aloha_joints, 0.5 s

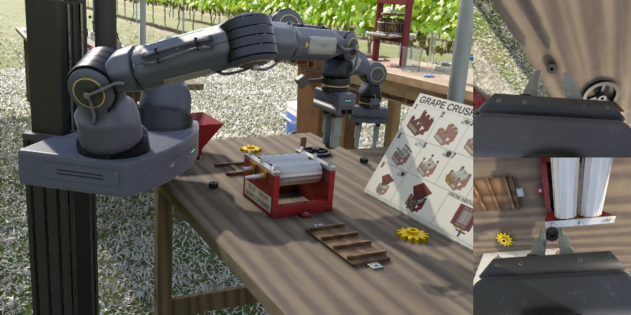R joints -4 73 57 68 -69 86 -155, 522 69 174, 0 0 -100, -63 78 0, 22. L joints 30 63 -5 41 -13 66 -108, 579 526 61, 0 0 -100, -99 -15 0, 42. Torso joints 590. Base. Camera 678 -1339 519, -25 93 -27, 96 27 4
[0.518, 1.104, -0.092, 0.708, -0.233, 1.151, -1.892, 0.38, -0.075, 1.274, 0.996, 1.194, -1.211, 1.495, -2.708, 0.20, 0.590, 0.000, 0.000, 0.000]

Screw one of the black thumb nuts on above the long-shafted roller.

[0.522, 1.119, -0.092, 0.701, -0.233, 1.142, -1.893, 0.38, -0.068, 1.293, 1.002, 1.202, -1.239, 1.489, -2.697, 0.00, 0.590, 0.000, 0.000, 0.000]
